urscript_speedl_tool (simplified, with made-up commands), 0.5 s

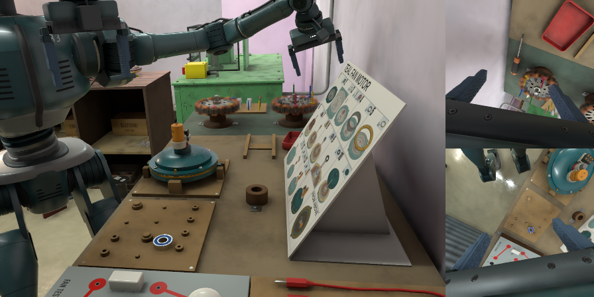R -236 97 641, 0 100 0, 80 0 60, 110. L 267 161 1040, 32 88 37, -95 28 16, 110. Base. Camera 386, -2 36 93, 100 5 0

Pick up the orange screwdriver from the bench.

right: speedl(in_tool([0.000, 0.000, 0.000, 0.00, 0.00, 0.00]), a=5)
right: rq_move(0)
left: speedl(in_tool([-0.002, -0.003, 0.070, 0.00, 0.00, 0.00]), a=5)
left: rq_move(106)
set_base([0.000, 0.000, 0.000])
